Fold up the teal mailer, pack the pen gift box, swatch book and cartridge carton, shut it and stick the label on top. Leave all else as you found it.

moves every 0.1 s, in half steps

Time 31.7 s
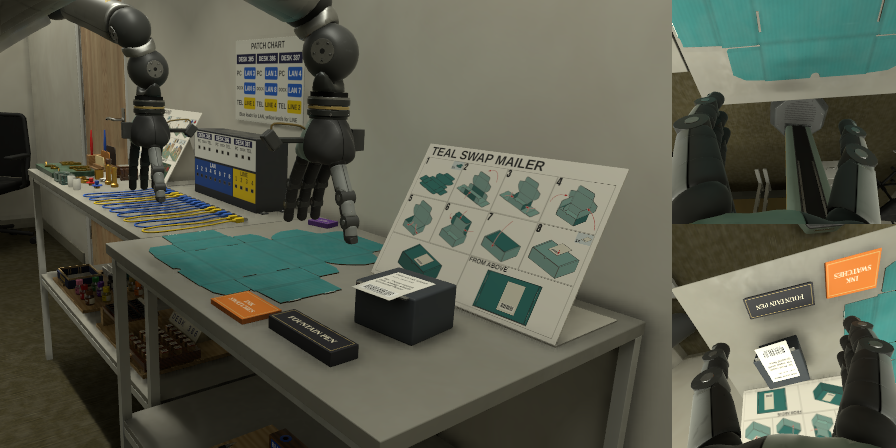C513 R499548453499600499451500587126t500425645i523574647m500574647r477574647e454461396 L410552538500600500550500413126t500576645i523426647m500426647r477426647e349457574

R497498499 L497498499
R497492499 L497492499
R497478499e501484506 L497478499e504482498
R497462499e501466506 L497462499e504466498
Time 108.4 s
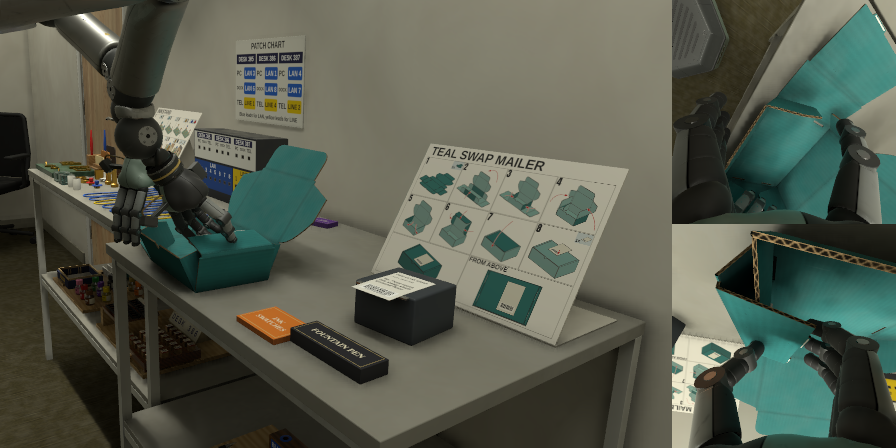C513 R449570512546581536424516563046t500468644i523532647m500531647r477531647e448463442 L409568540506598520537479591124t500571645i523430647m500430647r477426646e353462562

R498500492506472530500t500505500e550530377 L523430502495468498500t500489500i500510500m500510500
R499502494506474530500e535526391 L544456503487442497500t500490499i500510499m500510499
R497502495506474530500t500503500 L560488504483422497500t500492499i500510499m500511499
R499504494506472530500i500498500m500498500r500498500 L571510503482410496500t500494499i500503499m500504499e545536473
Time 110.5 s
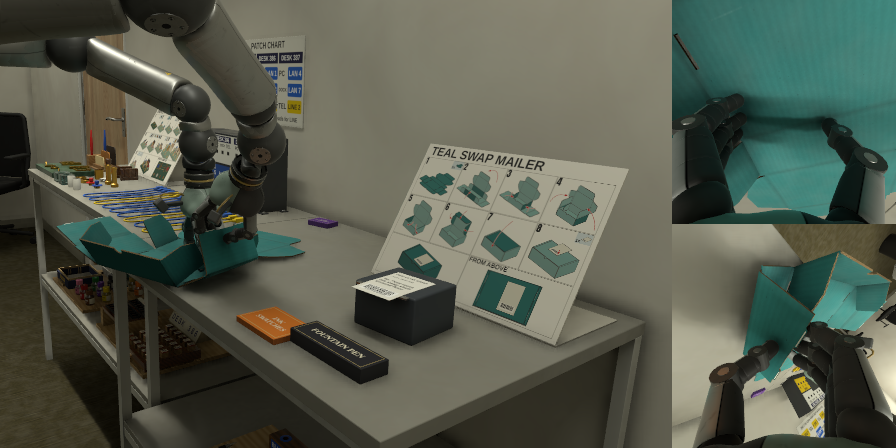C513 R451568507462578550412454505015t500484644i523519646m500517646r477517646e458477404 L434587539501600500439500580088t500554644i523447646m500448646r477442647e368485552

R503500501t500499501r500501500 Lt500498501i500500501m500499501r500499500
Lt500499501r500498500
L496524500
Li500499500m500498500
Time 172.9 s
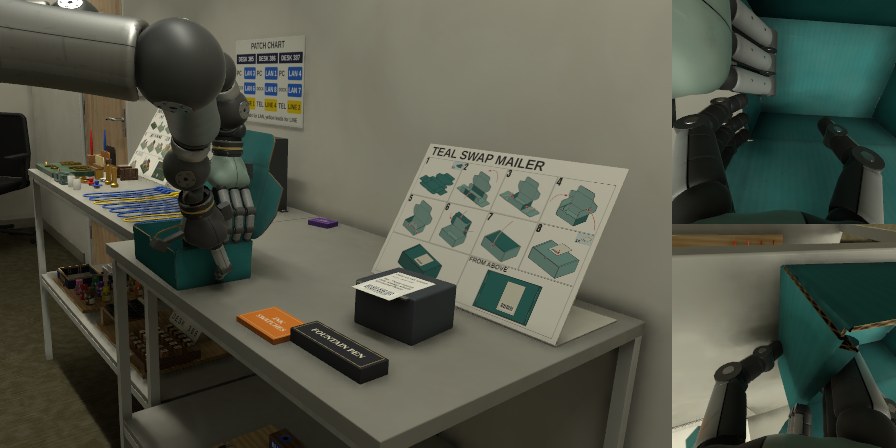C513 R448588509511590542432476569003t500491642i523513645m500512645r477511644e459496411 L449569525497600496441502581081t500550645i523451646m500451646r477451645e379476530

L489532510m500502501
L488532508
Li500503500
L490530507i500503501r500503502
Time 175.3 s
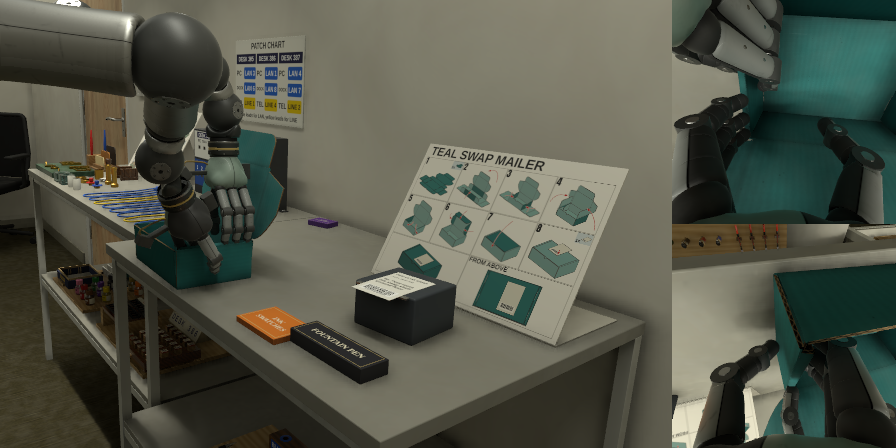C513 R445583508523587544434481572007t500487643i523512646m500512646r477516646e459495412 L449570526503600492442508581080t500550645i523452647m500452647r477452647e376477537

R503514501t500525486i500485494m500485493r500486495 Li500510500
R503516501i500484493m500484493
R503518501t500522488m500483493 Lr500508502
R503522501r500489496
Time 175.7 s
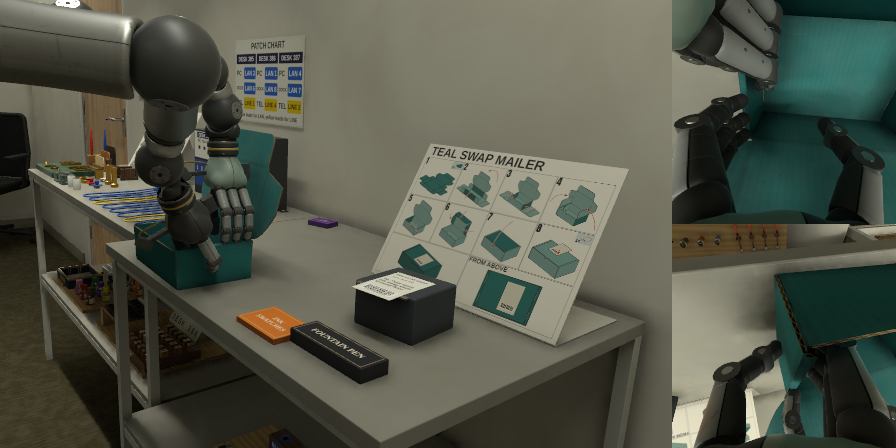C513 R445584507524586544434481572003t500491642i523511646m500511646r477512645e459496412 L449570526503600492442508581080t500550645i523452647m500452647r477452647e376477537

Lm500509500
Rt500522488i500485494m500484494
hold
Lr500508503
hold
R501524502 L483548515r500509503
R502526504 L483550515
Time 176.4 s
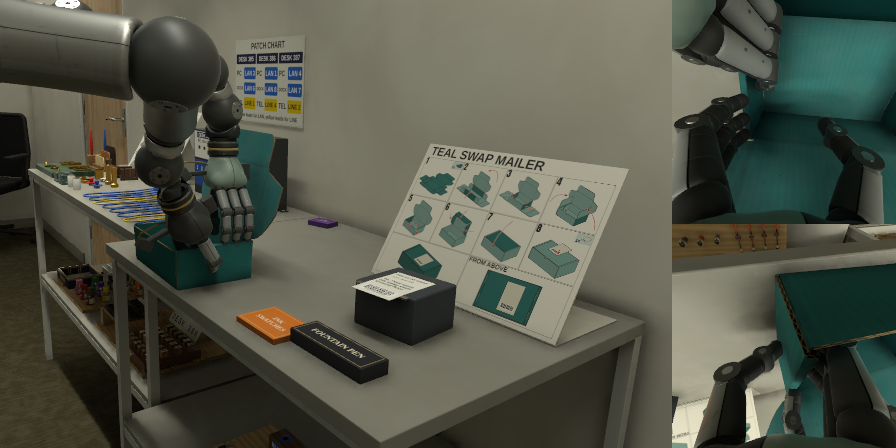C513 R445584507524586545434481572003t500491641i523512646m500512646r477512645e459496412 L449570526503600492441508581080t500550645i523452647m500452646r477452646e376477537

R504530503 L481552516i500510500
R504532503 L482554518
R504534504 L482556518
R504536504 L480558519
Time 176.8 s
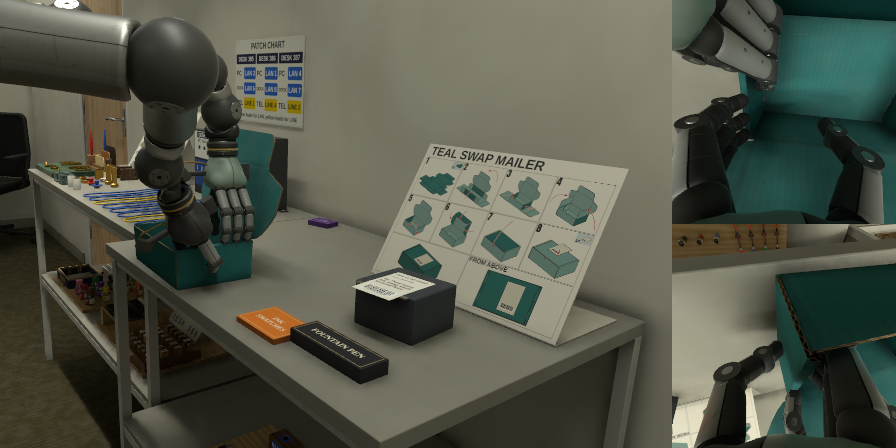C513 R445584507524586545434481572002t500492641i523512646m500512646r477513645e458497412 L449570526504600492441509581080t500550645i523452647m500452646r477452646e376477537

Lm500509501
Lm500509501
hold
hold
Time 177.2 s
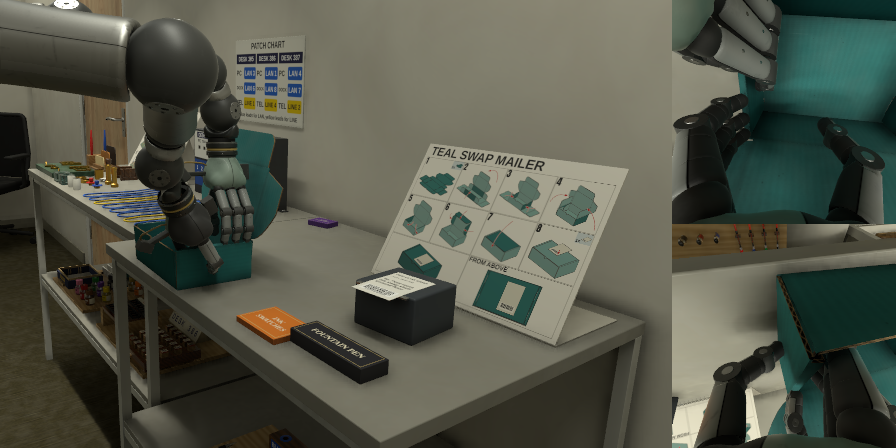C513 R446585507524586545434480572002t500493640i523512646m500513647r477513645e458497411 L449570526504600492441509580080t500550645i523452646m500452646r477451646e376477538

L480560519509498518500i500511500
L480562519505498515500r500510503
L479564520505498515500
L479564520505498515500
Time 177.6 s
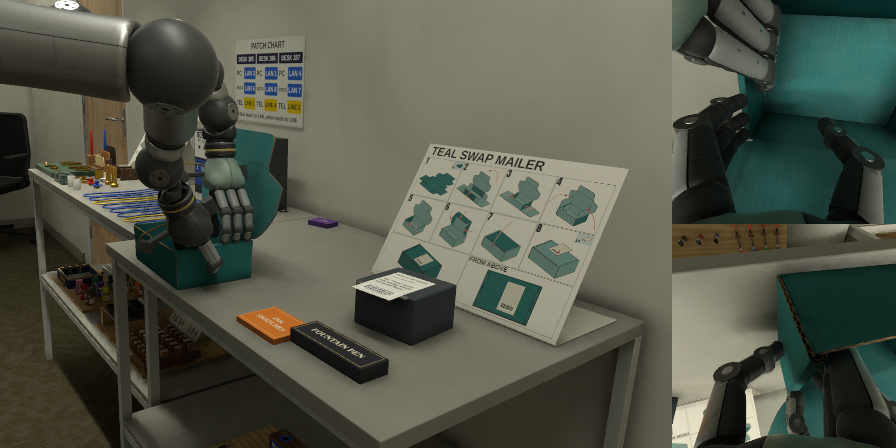C513 R446585507524586545434480572002t500493640i523513646m500513647r477513645e458497411 L449571526507599488442514580081t500550645i523451646m500451646r477451646e374478542

L480566519504498516500r500511502
L480566519504498516500i500513500m500511501r500512502e517526476
L480566519505498515500r500513502
L479566517505498515500i500514500m500512501
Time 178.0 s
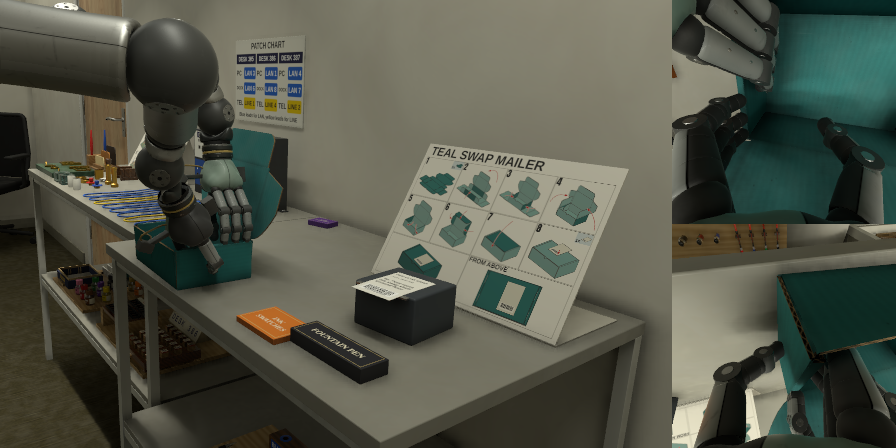C513 R446585507524586545434481572002t500493640i523513646m500513647r477514645e458497411 L449572526511598482443521579082t500549645i523450646m500450646r477449646e371478547

Li500515500m500513501r500514502
Li500516500m500514501r500515502
Li500517500m500515501r500517502
Li500518500m500516501
Lr500518502
Li500519500m500517501
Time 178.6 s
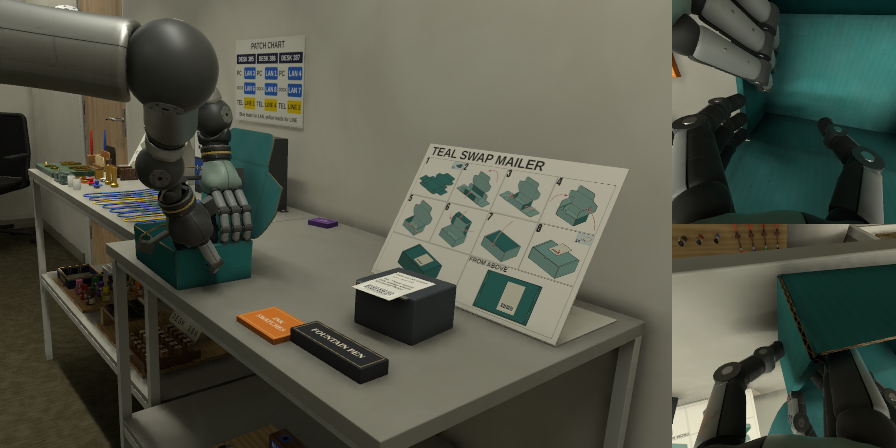C513 R446585507524586545434480572002t500493640i523513646m500513647r477514645e458497411 L449572527513597480443524578082t500549645i523449646m500449646r477449646e369479549

L483556515r500519502
R500528504 L484536513519500524500i500520500m500518501r500520502
R502524504 L484508513525500528500i500520499m500518501r500520502
R501518502e500496509 L482478513530500528500i500520499r500520502
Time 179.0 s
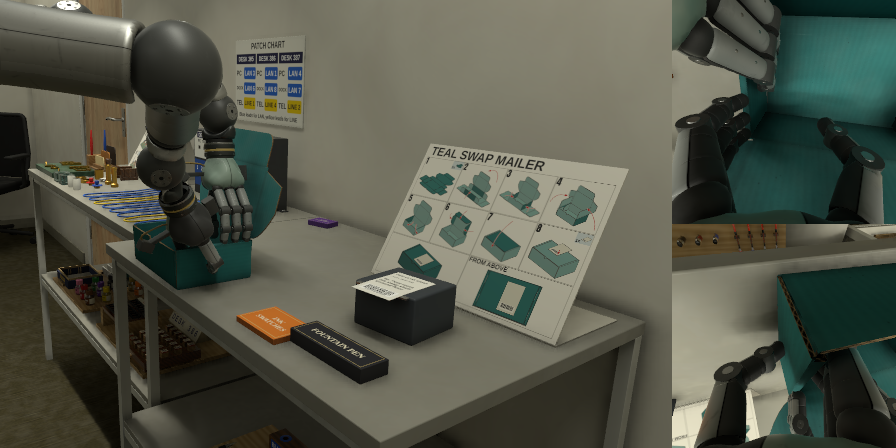C513 R446585508523586545433480572002t500494639i523513646m500514647r477516646e458497411 L449570527506599487441514580077t500549645i523455647m500454648r477455648e372477545

R501514497e498494510 L475454517529500521500m500516500r500518501
R501510493e499500503 L454444525527498504500i500506499m500511499r500513499
R499506494 L437442534523500488500t500495500i500494500m500497499r500500498
R510504506497500499500 L425454551517500485500t500496500i500488501m500490500r500490499
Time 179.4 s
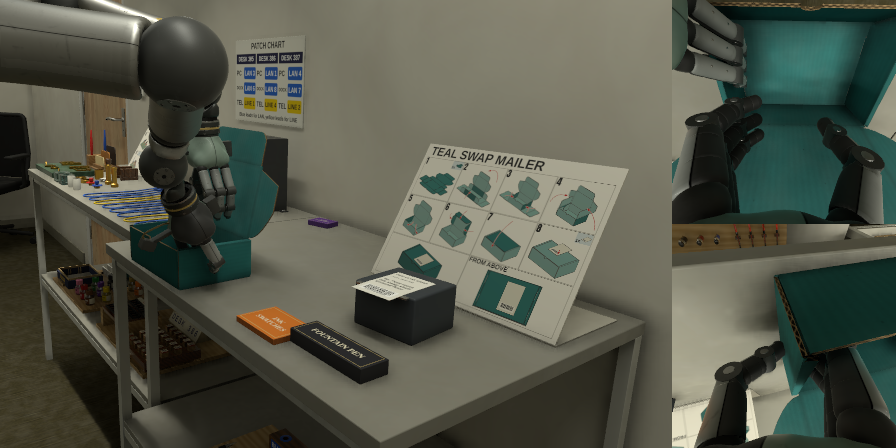C513 R446585508523587544433481572002t500494640i523513646m500514647r477516646e459495412 L438559534507600505440500580065t500548645i523465646m500465647r477467647e367465547

R526506521497498499500 L423464561512500487500m500489500r500488499
R537506529499496498500 L423480574504498496500r500490500
R536506527500496500500 L423494583497498504500i500497500
R525506519 L422502590494498510500
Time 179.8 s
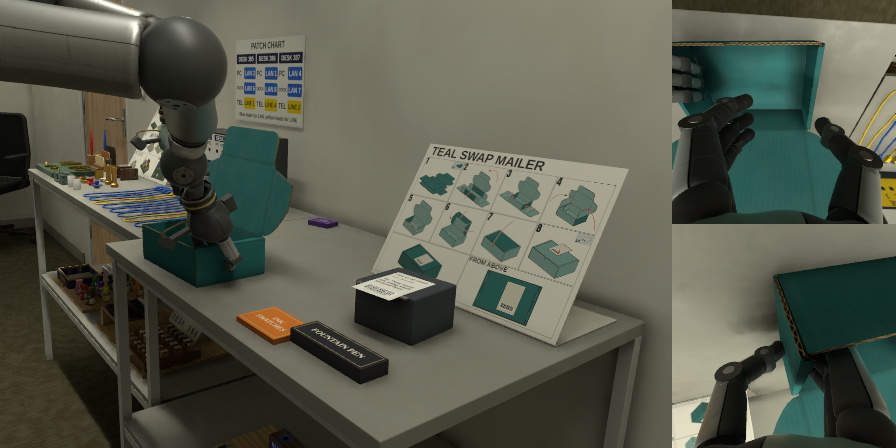C513 R454585513522587545432481570002t500494640i523513646m500514647r477516646e458495413 L422555551509599507440500580072t500546645i523457647m500456647r477456647e350460564

L421504593492498511500
L423504588492498511500e445502537
L428504583492498511500e452502529
L446502563496498509500e467504519
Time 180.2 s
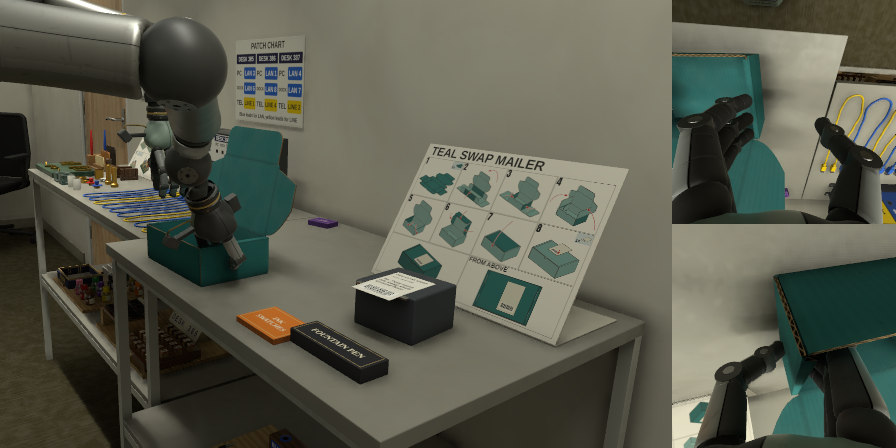C513 R454585514522587545432481571002t500494640i523513646m500514647r477515646e458496414 L407556569502600501438500579072t500546645i523456647m500456647r477456647e336460573

L462502544496498506500e481504512
L479502521
hold
hold
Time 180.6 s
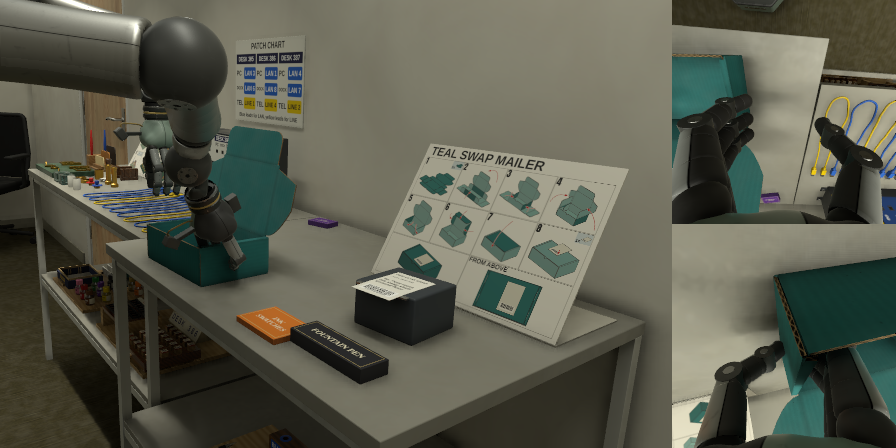C513 R454585514522587545432481571002t500494640i523513646m500514647r477515646e458495414 L403556573500600500438500579072t500546645i523456647m500456647r477456647e333461575

hold
hold
hold
L501500497
hold
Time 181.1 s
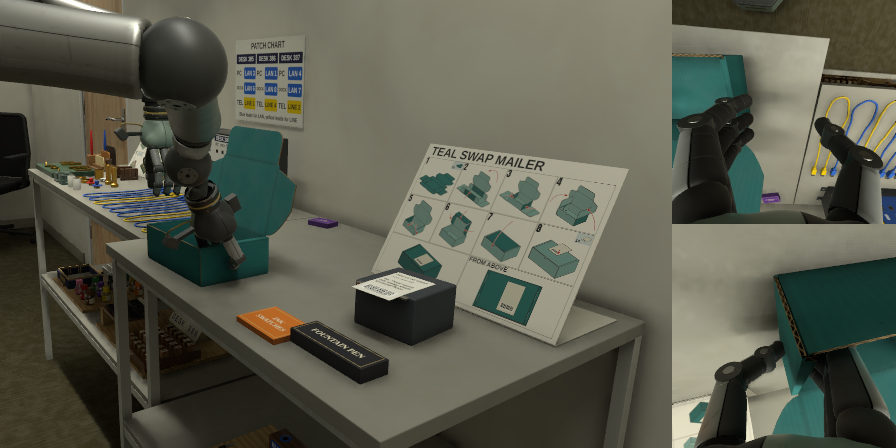C513 R454585514522587545432481571002t500494640i523513646m500514647r477515646e458495414 L403556573500600500438500578072t500546645i523456647m500456647r477456647e333461575

hold
hold
R497504499t500512494i500490496m500489496r500492497 L473502513504510496500t500497500i500503500m500502500r500502500
Rt500502499i500498499m500498499r500499499 L445504530511524490500t500494500i500506500m500506500r500506500
R496502500t500499500i500501500m500501500r500501500 L416506547515536486500t500490500i500510500m500509500r500509500
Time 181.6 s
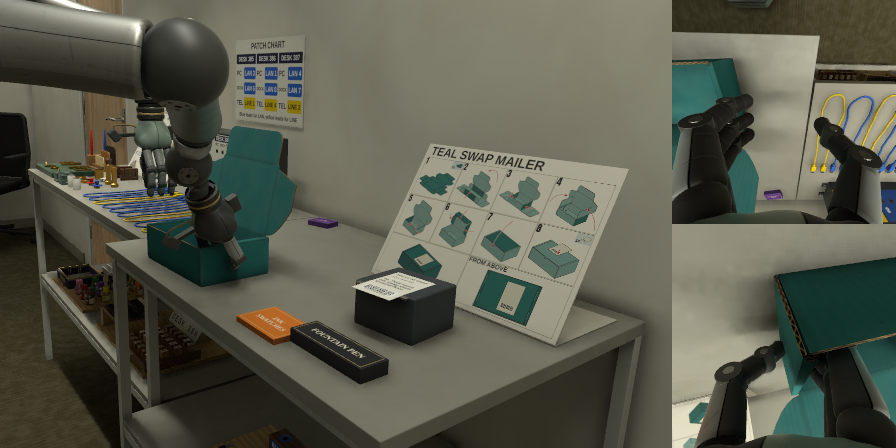C513 R454585514522587545432481570003t500494640i523513647m500514648r477516646e458495414 L398557576503600504445499583069t500544645i523458647m500458647r477457647e326460577

L405508552515540486500t500488500i500511500m500511500r500511500
R496500500t500499500 L420506542514534488500t500488500i500511500m500512500r500512500
R497494499 L448504526510524493500t500496499i500502499m500502499r500502499
R498470496t500498500i500502500m500502500r500503500 L474502511504512496500t500486497i500508499m500508499r500508499
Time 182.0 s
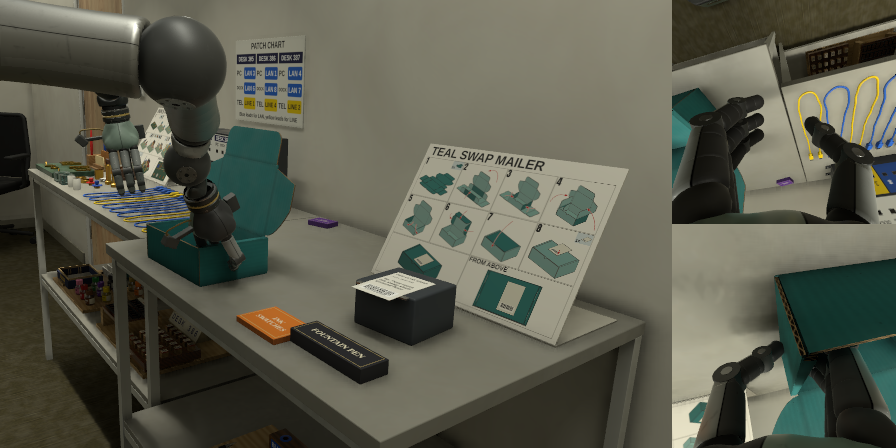C513 R454584514522587544432481571007t500491641i523515647m500516648r477517646e458495414 L382558586514598512467494594046t500533645i523469647m500469647r477469647e303462583

R497442495m500502499r500502500e502464499 Lt500498500i500502500m500502500r500503500
R498420492496500497500t500493501i500506500m500506499r500506500 Lt500497500m500502500r500502500
R503414487490502494500t500495502i500502500m500503499r500501500 Lt500488497i500507499m500507498r500508498
R518420482479500490500t500491503i500504500m500504500r500504500 Lt500501501i500501500m500501500r500501500
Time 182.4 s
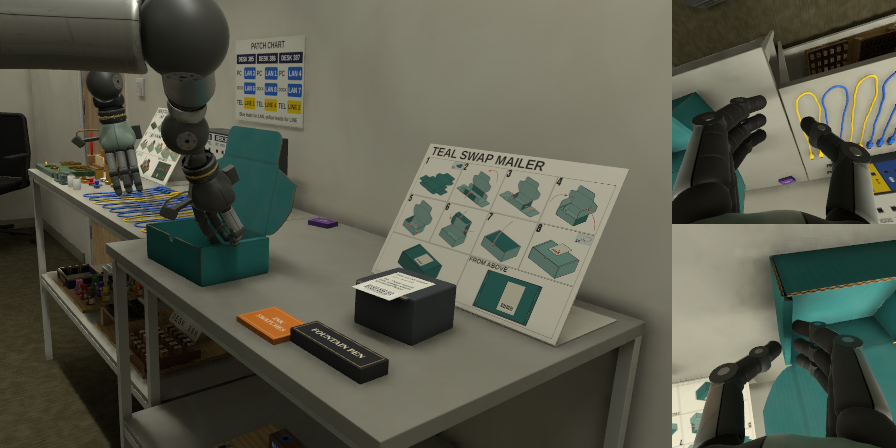C513 R454569512524588542432485571015t500487641i523519647m500520647r477521646e459486414 L382558586515598512468494594038t500527644i523472646m500472646r477472646e301463583

R535434471471496487500t500488503i500506500m500506500r500506500
R555460439471476487500t500485502i500510500m500508500r500510500 Li500497501r500497501
R568486408474454493500t500485502i500511500m500510500r500511501e502480423
R575500386477440498500t500485501i500512500m500511500r500512500e499490395
